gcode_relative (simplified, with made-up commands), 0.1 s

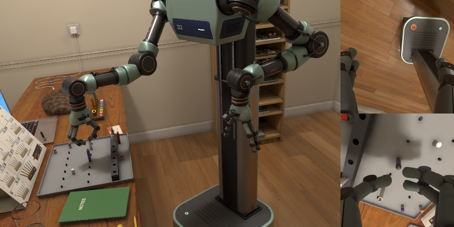R 577 -141 843, 0 0 -100, 99 10 0, 16, tips 0 -17 129, 12 16 131, -12 16 131. L 131 261 840, 0 0 -100, 0 -100 0, 126, tips 0 75 145, 12 -74 147, -12 -74 147. Base. Camera 895 1005 1429, -49 -77 -40, -82 57 -9

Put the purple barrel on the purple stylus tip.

T1 G91 G1 X-0.7 Y0.2 Z-6.1 A0.0 B0.1 C0.5 S15.1
